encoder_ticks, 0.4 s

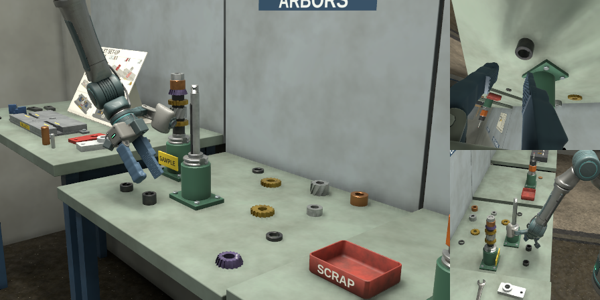R joints -16 46 114 -79 39 148, 577 -2 79, 31 -55 -77, 86 50 -1, 49. Torso joints 193. Base. Camera 144 -1200 473, 45 86 -26, 89 -47 0
1865,2574,3344,1149,2492,3729,49,193,0,0,2048

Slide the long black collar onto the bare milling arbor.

1860,2599,3331,1140,2491,3747,49,193,0,0,2048
